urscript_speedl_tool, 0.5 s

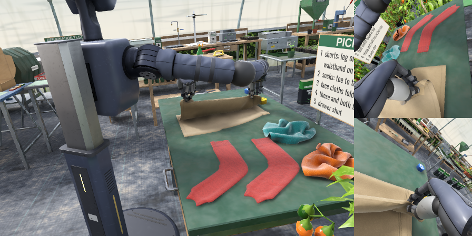R 374 409 1227, 2 99 14, 13 -14 98, 1, tips 14 37 125, 21 54 126, 4 53 126, -13 49 122, -27 49 109. L 13 348 1085, 0 100 0, -72 0 70, 0, tips 15 -38 125, 22 -53 126, 5 -52 126, -13 -47 122, -28 -49 110. Base. Camera 1317, -3 38 92, 100 9 0

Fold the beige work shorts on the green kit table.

speedl(in_tool([-0.010, -0.050, 0.055, -0.12, 0.00, 0.03]), a=5) # right
rq_move(255) # right
set_thumb([0.000, 0.000, 0.000]) # right
set_index([0.000, 0.000, 0.000]) # right
set_middle([0.000, 0.000, 0.000]) # right
set_ring([0.000, 0.000, 0.000]) # right
set_little([0.000, 0.000, 0.000]) # right
speedl(in_tool([0.049, -0.064, 0.113, 0.00, 0.00, 0.00]), a=5) # left
rq_move(255) # left
set_thumb([0.000, 0.000, 0.000]) # left
set_index([0.000, 0.000, 0.000]) # left
set_middle([0.000, 0.000, 0.000]) # left
set_ring([0.000, 0.000, 0.000]) # left
set_little([0.000, 0.000, 0.000]) # left
set_base([0.000, 0.000, 0.000])
